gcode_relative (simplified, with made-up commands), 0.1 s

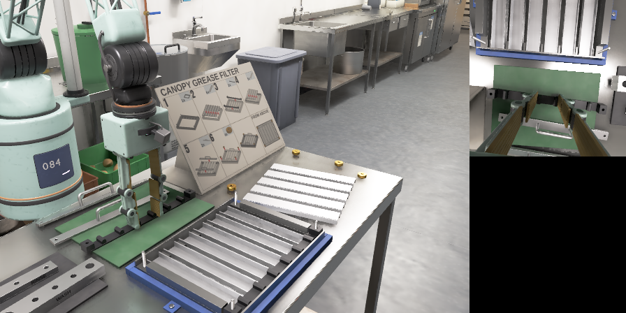R 675 -92 906, 0 0 -100, -5 -100 0, 55. Base. Camera 1357 -640 1422, -56 73 -41, 79 61 0

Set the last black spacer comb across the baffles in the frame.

G91 G1 X0.0 Y0.0 Z3.0 A0.0 B0.0 C0.0 S47.7
